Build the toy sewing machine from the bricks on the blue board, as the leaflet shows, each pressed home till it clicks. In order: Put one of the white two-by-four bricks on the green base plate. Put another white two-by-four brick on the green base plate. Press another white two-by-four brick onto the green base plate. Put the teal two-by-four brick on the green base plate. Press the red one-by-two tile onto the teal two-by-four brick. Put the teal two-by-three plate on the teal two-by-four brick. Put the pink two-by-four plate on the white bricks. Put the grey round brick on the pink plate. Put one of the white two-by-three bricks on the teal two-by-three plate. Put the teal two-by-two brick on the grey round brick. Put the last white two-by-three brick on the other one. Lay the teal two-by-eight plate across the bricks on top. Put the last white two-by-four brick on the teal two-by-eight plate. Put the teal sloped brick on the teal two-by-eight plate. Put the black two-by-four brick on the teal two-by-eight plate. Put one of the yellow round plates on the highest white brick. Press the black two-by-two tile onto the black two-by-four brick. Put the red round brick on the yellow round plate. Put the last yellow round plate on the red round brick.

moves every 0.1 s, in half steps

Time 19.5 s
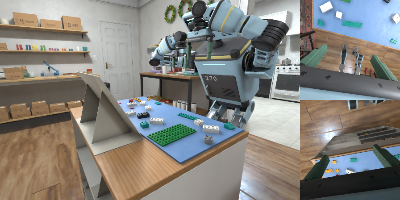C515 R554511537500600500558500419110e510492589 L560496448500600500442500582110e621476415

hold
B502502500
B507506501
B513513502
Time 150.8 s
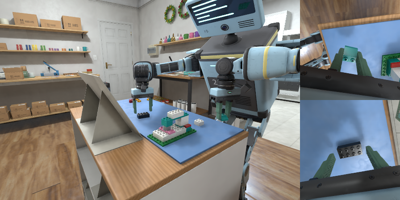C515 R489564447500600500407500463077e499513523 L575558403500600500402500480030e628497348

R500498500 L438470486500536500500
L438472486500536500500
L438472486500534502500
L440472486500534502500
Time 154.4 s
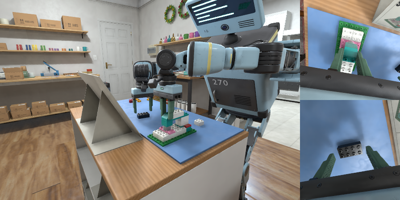C515 R489564447500600500407500463077e499513523 L515551390500600500441500581030e591498378

L500522500
hold
hold
R496512500 L500512500
R496520502500498500500 L500504500
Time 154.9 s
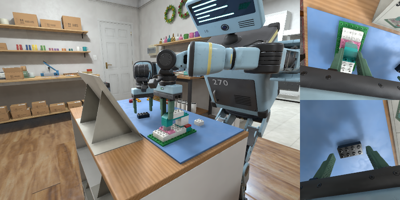C515 R489564447500600500407500463077e499513523 L515551390499600500441500581030e591498377

R498524502 L500502500
R500522500 L500500500500500500510
R500516500 L500500500500500500506
R500508500
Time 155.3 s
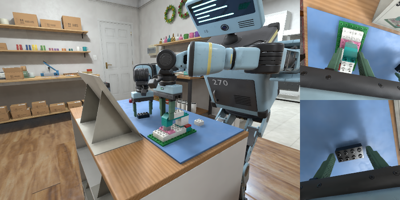C515 R489569447500600500407500462077e499515524 L515551390499600500441499581036e591498377

hold
R500502500
R500502500500500500460
R500500500500500500460
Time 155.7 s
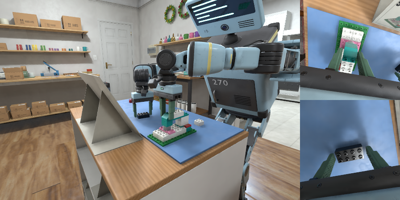C515 R489569447500600500407500462075e499515524 L515551390500600500441500581036e591498377

R500500500500500500460
R500500500500500500460
R500500500500500500490 L500498500
R500500500500500500490 L500488500
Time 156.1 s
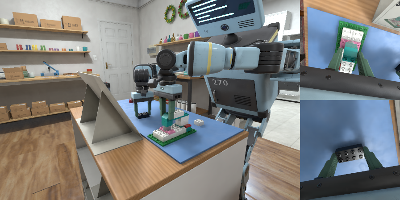C515 R489569447500600500407500462062e499515524 L515551390500600500441500581036e591498377

R500498500500500500490 L502474500
R500486500 L516456494
R502472498500502500500 L535448488500500498530e529464469
R515460486500514500500 L564462477
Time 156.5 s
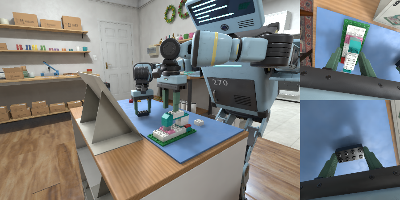C515 R489565447500600500407500464062e499514523 L520542388500600500441500581051e594493374

R528454475500524500500 L587482469
R537458466500532500500 L599494466502500500500
R540466462500536500500 L601498466
R542472462500538500500 L601498466
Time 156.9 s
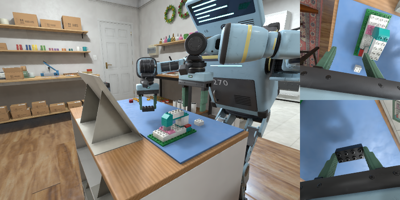C515 R497557439500600500401500488062e499511517 L541540381499600500441500581066e611492358

R542472460500538500500 L599498466
R542472460500536500500 L599498468
R542472460500536500500 L599498468
R542472462500538500500 L599496466
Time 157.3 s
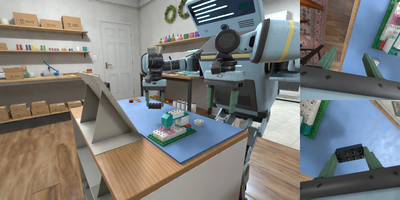C515 R506551431500600500401500516062e500509508 L562539374499600500441500581066e631492347

R544472459500538500500 L599496466e600498472
R544472459500538500500 L597498466
R544472459500538500500e514480454 L591500469
R542474460500538500500e514464456 L576504474
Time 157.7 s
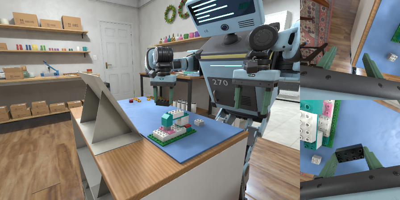C515 R516545422500600500410500543062e503506498 L582539367499600500441500581066e653493343

R542476460500536500500e514462460 L558510480
R544480459498536500500e518474456 L535516488
R546482457498538500500 L514516495
R546484457500538498500 L502510500
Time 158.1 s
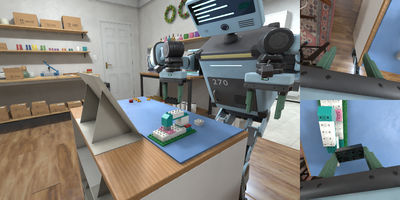C515 R525541413500600500425500566062e507500489 L588542365500600500441500581066e662495342

R546490457500536498500
R546496457500530500500
R542504462500522502500
R526512477500512500500
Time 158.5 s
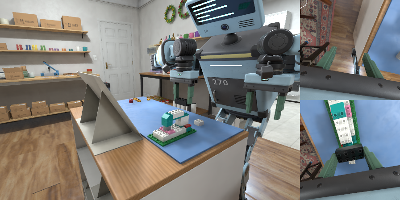C515 R535540405500600500440500580062e513499478 L589542365500600500441500581066e662495342

R509516491498504500500
R500512498
R500504500
hold
hold
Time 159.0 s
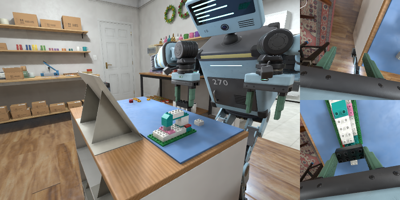C515 R535542404500600499441500580062e513500478 L588542365500600500441500581066e662495342

R500506500
R498512500502498500500
R498520500
R500524500500498500500
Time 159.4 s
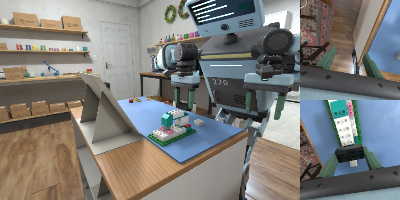C515 R535545404500600500440500580062e513502477 L588542365500600500441500581066e662495342

R500522500
R498516500
R498512500
R500508500
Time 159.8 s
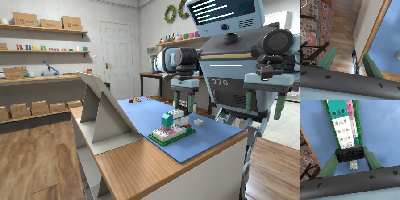C515 R535549404500600500439500580062e513504478 L588542365500600500441500581066e662495342

R500508500
R500508500
R500512500
R500516500
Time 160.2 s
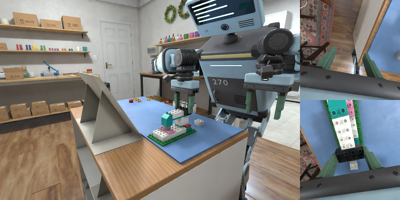C515 R535550404500600500440500580062e513504478 L589542365500600500441500581066e662495342

R500522500
R500522500
R500522500
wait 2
R500510500
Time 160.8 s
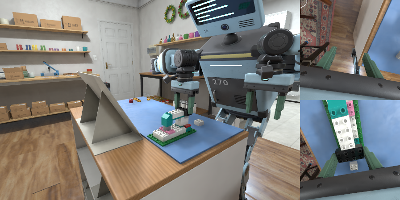C515 R535550404500600500440500580062e513505478 L589542365500600500441500581066e662495342

R500502500
R500498500 L500500498
R500498500500500500510
R500498500500500500506
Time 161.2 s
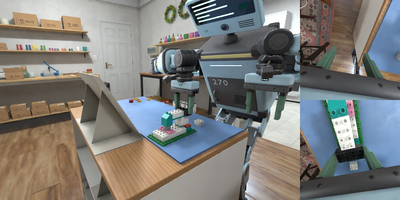C515 R535550404500600500440500580069e513505478 L589542365500600500441500581066e662495342

hold
R500498500
R500496500
R500488500
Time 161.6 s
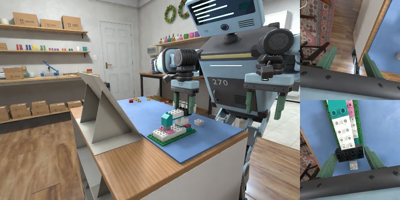C515 R535549404500600500440500580068e513504478 L589542365500600500441500581066e662495342

R500476504
R494464521500498500500
R486460544500494500477
R479478570500492500500
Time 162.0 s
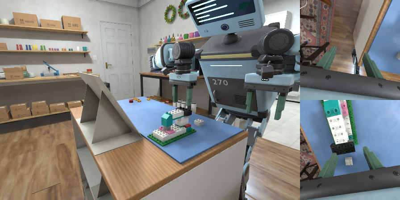C515 R533542411500600500437500578057e510501482 L589542365500600500441500581066e662495342

R475500591500490500500
R472512599502488498500
R470514600502486498500
R472516601502486500500
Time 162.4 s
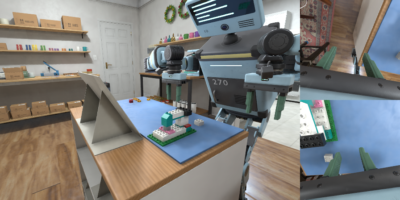C515 R527544432500600500430500572045e502503501 L588542365500600500441500581066e662495342

R472516601500486500500
R472514599500488500500
R472514599502488500500
R472514599502486500500e499500609
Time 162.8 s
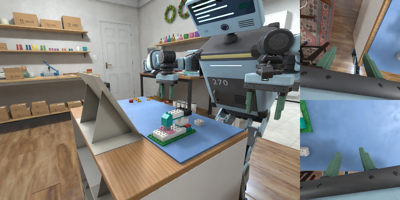C515 R521548453500600500424500565045e498506523 L588542365500600500441500581066e662495342

R472514599502486498500
R472514599502488498500
R472514601502488500500
R472512601500488500500
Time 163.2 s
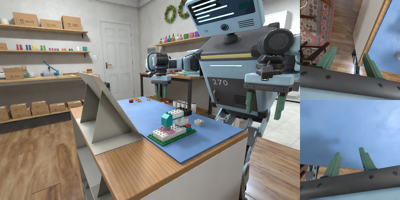C515 R515551475500600500418500557045e502506548 L588542365500600500441500581066e662495342

R472512599500486500500
R472514599502486500500
R472514599502488500500
R472514599500488500500
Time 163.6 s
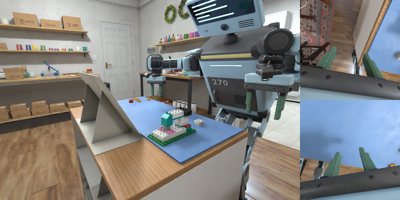C515 R508553496500600500413500549045e512505571 L588542365500600500441500581066e662495342

R472514599500488500500
R472514599500488500500
R472514599500486500500
R472514599502486500500
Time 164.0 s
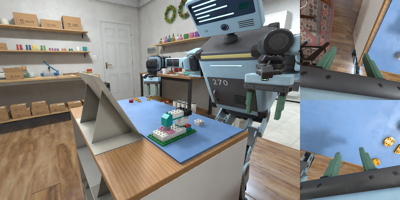C515 R502557518500600499408501540045e528501589 L589542365500600500441500581066e662495342

R472512599502488500500e570484553
R472512597500488500500e567488544
R475514591500488500500e562488538
R480518578502490500500e545488524
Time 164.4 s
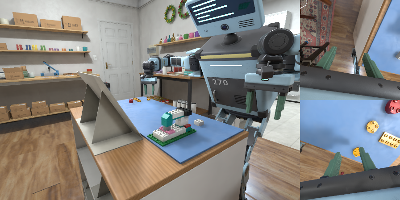C515 R496560538501600500405501532045e542497598 L589542365500600500441500581066e662495342

R484520558e532492517
R489518533500498502500
R497516512
R500512502
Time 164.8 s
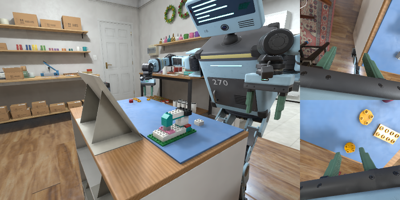C515 R495563544500600500405500530045e546496600 L589542365500600500441500581066e662495342

hold
hold
hold
R500512498500498500500
R500526498
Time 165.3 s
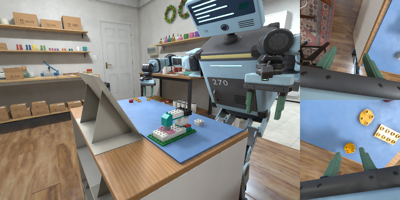C515 R495565544500600500405500530045e546496600 L589542365500600500441500581066e662495342

R500530500
R500526500
R500518500
R500512500
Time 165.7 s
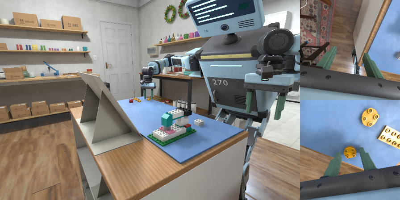C515 R495570544500600500404500530045e545496600 L589542365500600500441500581066e662495342

R500506500
R500504500
hold
R500500500500500500460
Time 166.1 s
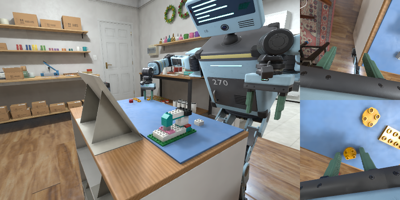C515 R495571544500600500404500530045e545496600 L589542365500600500441500581066e662495342

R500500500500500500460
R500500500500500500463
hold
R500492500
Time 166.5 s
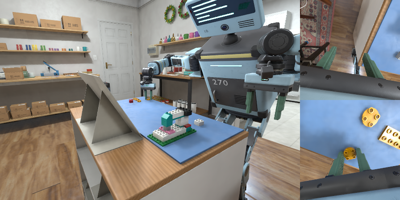C515 R495571544500600500404500530030e544496600 L589542365500600500441500581066e662495342

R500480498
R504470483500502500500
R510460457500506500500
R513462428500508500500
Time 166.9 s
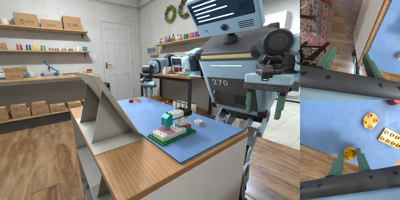C515 R496565540500600500405500532030e543496599 L589542365500600500441500581066e662495342

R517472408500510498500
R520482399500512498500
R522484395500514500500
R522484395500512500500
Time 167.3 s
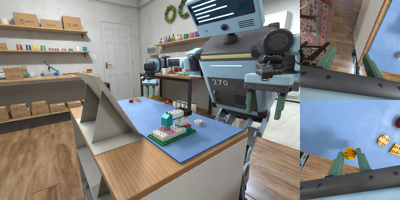C515 R500560519500600500408500540031e529500590 L588542365500600500441500581066e662495342

R522484397500512500500
R522484397500514500500e428520425
R520482396500514500500e429512413
R520482396498512500500
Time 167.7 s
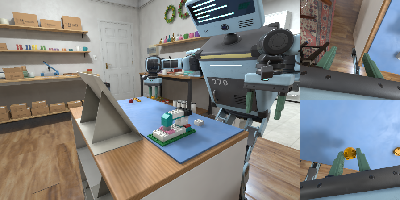C515 R504556497500600500412500548030e514505573 L588542365500600500441500581066e662495342

R520484398498512500500
R522484397500512500500
R522484395500512500500
R522482395498512500500
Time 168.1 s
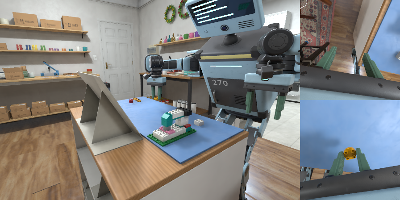C515 R509553474500600500417500556030e502507551 L588542365500600500441500581066e662495342

R522482397498514500500
R522484397500514500500
R520484398500512500500e491490390
R520484398500512500500
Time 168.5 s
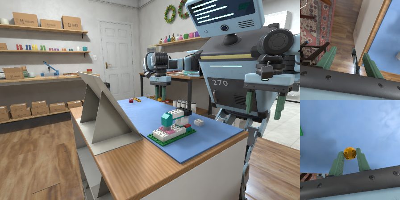C515 R514549452501600501423500564030e498506527 L589542365500600500441500581066e662495342

R522482397498512500500
R522484397498512500500
R522484397498514502500
R522484397498514502500
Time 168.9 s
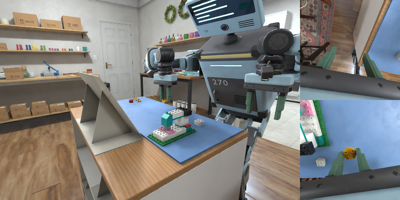C515 R518545430501600500430500571030e501504504 L589542365500600500441500581066e662495342

R520482398498512500500
R518482398500512500500
R518484400500512502500
R517490412498510502500
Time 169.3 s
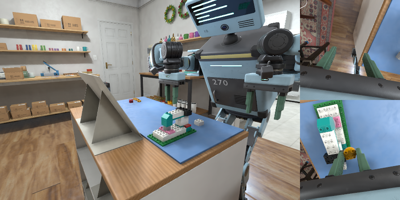C515 R523541408501600501437500577030e510501482 L588542365500600500441500581066e662495342

R515498428498506500500
R509508451498504500500
R504516478
R499516494
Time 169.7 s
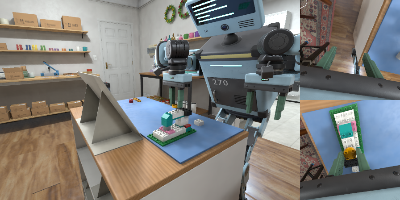C515 R526543397500600500439500580030e517500473 L589542365500600500441500581066e662495342

hold
hold
hold
R498502502504500504500
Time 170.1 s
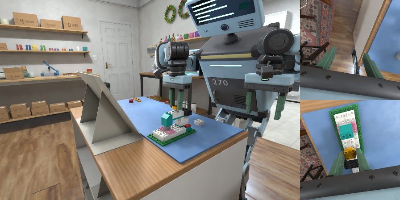C515 R525544397500600500439500580030e517501473 L589542365500600500441500581066e662495342

R496506502507500505500
R498508502505500506500
R500508500
R500506500
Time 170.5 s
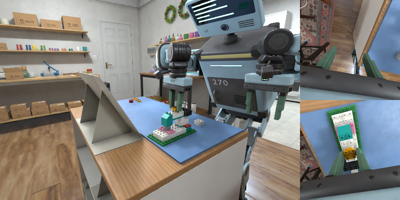C515 R525545397497600503440496580030e517501472 L589542365500600500441500581066e662495342

R500506500
R500508500
R500510500
R500512500
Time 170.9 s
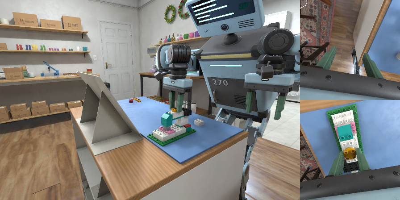C515 R525546397497600503440496580030e517501472 L589542365500600500441500581066e662495342

R500516500
R500522500
R500522500
R500520500502500498500
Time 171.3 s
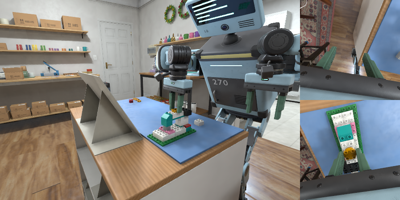C515 R525547397497600502440496580030e517502472 L589542365500600500441500581066e662495342

hold
hold
R500512500 L498492498
R500504500 L498482498500500500483
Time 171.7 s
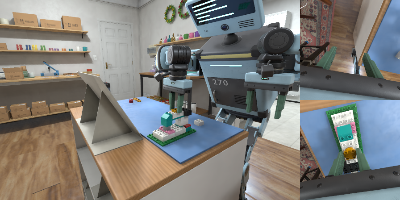C515 R525547397497600503440496580030e518502472 L589541365500600500441500581065e662495342

R500502500 L498464498
R500500500500500500510 L498452498
R500500500500500500506 L498450498
R500498500 L498458498
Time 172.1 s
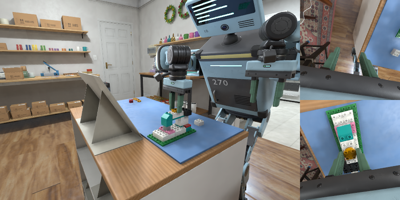C515 R525547397498600503440496580030e517502472 L588531365500600500441500581049e661492343

R500488500 L500478500
R498476504
R494462523
R488456545500500500513 L500502500
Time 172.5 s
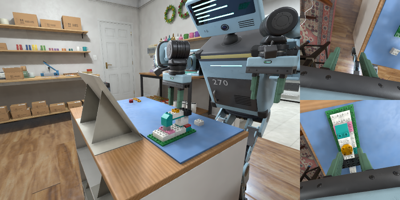C515 R524541400497600503439496580036e516499473 L588530364500600500441500581049e661491343

R481462572e456470565
R475476589500500498500e448470588
R474484597e451482593
R476488599500500498500e457494597
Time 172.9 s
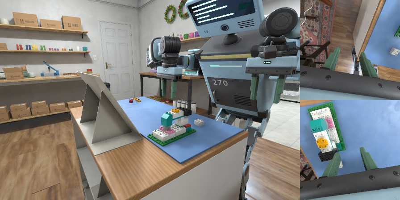C515 R519536419498600502439497579049e506494490 L588530365500600500441500581049e661491343

R476486599500500498500
R474486599500500496500
R474486599
R476486599500500498500
